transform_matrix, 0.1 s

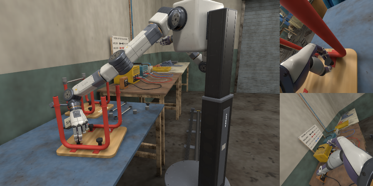R 569 -232 1261, 85 46 -25, 49 -86 11, 96, tips 15 -12 123, 21 106 124, 4 106 125, -13 107 122, -28 104 102. L 250 707 781, 0 -1 -100, 98 -21 1, 28, tips 15 -24 124, 24 -67 125, 6 -67 125, -10 -40 66, -21 -39 59. Base. Camera -559 958 1201, 75 -62 -25, -65 -76 -4
right matrix: 0.162 0.495 0.854 0.569 0.215 -0.862 0.459 -0.232 0.963 0.109 -0.246 1.261; gripper: 0.096; thumb: 0.015 -0.012 0.123; index: 0.021 0.106 0.124; middle: 0.004 0.106 0.125; ring: -0.013 0.107 0.122; little: -0.028 0.104 0.102
left matrix: 0.209 0.978 0.004 0.250 0.978 -0.209 -0.005 0.707 -0.004 0.005 -1.000 0.781; gripper: 0.028; thumb: 0.015 -0.024 0.124; index: 0.024 -0.067 0.125; middle: 0.006 -0.067 0.125; ring: -0.010 -0.040 0.066; little: -0.021 -0.039 0.059
base: 0.000 0.000 0.000

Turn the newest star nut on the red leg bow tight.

right matrix: 0.163 0.495 0.854 0.570 0.215 -0.862 0.459 -0.232 0.963 0.109 -0.247 1.260
left matrix: 0.426 0.905 -0.001 0.250 0.905 -0.426 -0.002 0.708 -0.002 0.000 -1.000 0.781; gripper: 0.011; thumb: 0.016 -0.038 0.121; index: 0.023 -0.062 0.124; middle: 0.006 -0.062 0.124; ring: -0.010 -0.040 0.063; little: -0.021 -0.039 0.057
